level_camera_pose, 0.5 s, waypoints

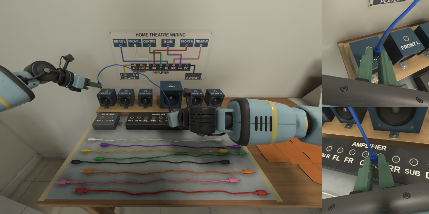R 46 338 395, -33 57 76, 92 0 40, 11. L -321 263 537, 45 56 69, 84 -2 -53, 11. Base. Head 0 37. Camera 428, 0 60 80, 100 0 0
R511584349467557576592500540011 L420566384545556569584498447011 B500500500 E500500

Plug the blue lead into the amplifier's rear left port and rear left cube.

R510588356467556576592501540000 L422569392545555570584498447000
